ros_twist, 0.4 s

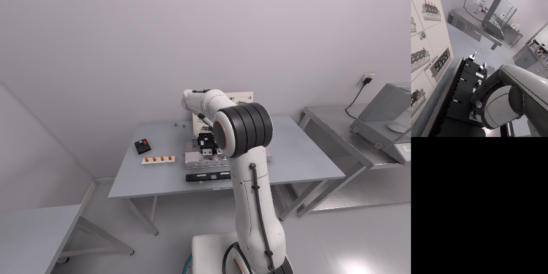R 632 2 939, 4 -6 -100, -21 -98 5, 5, tips 21 52 176, 34 79 178, 9 79 177, -14 61 80, -31 59 72. Base. Head -6 42. Camera 25 148 1500, 74 -8 -67, -10 -99 0

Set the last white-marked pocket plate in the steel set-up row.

twist: {linear: {x: 0.001, y: 0.001, z: -0.021}, angular: {x: 0.00, y: 0.00, z: 0.00}}
gripper: {position: 0.000}
thumb: {thumb_x: -0.002, thumb_y: -0.009, thumb_z: 0.004}
index: {index_x: 0.002, index_y: 0.009, index_z: 0.003}
middle: {middle_x: 0.000, middle_y: 0.000, middle_z: 0.000}
ring: {ring_x: 0.000, ring_y: 0.000, ring_z: 0.000}
little: {little_x: 0.000, little_y: 0.000, little_z: 0.000}
cmd_vel: {linear: {x: 0.000, y: 0.000}, angular: {z: 0.000}}
head: {pan: 0.00, tilt: 0.00}
